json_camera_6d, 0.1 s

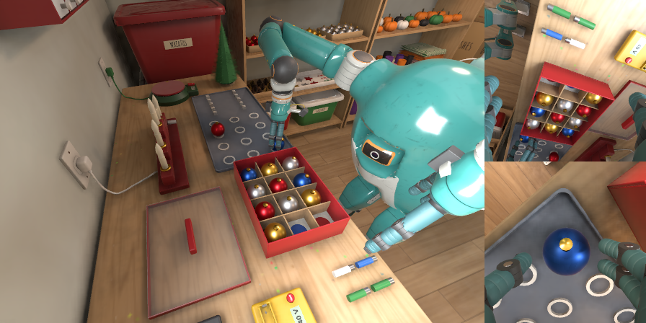R 121 -80 776, 2 73 68, -28 66 -70, 67, tips 0 -43 145, 12 41 147, -12 41 146. L 248 87 350, -13 56 82, -80 43 -42, 126, tips 0 75 145, 12 -74 147, -12 -74 147. Base. Camera 534, -4 -72 -69
{"right": {"position": [0.121, -0.080, 0.776], "rotation": [0.959, 0.177, -0.222, -0.283, 0.660, -0.696], "gripper": 0.067, "thumb": [0.000, -0.043, 0.145], "index": [0.012, 0.041, 0.147], "middle": [-0.012, 0.041, 0.146]}, "left": {"position": [0.248, 0.087, 0.350], "rotation": [0.584, 0.708, -0.396, -0.802, 0.427, -0.418], "gripper": 0.126, "thumb": [0.000, 0.075, 0.145], "index": [0.012, -0.074, 0.147], "middle": [-0.012, -0.074, 0.147]}, "base": [0.000, 0.000, 0.000]}

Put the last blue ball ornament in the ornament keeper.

{"right": {"position": [0.122, -0.072, 0.783], "rotation": [0.958, 0.177, -0.226, -0.286, 0.663, -0.692], "gripper": 0.068, "thumb": [0.000, -0.043, 0.145], "index": [0.012, 0.042, 0.147], "middle": [-0.012, 0.042, 0.146]}, "left": {"position": [0.248, 0.087, 0.350], "rotation": [0.584, 0.708, -0.396, -0.802, 0.427, -0.418], "gripper": 0.126, "thumb": [0.000, 0.075, 0.145], "index": [0.012, -0.074, 0.147], "middle": [-0.012, -0.074, 0.147]}, "base": [0.000, 0.000, 0.000]}
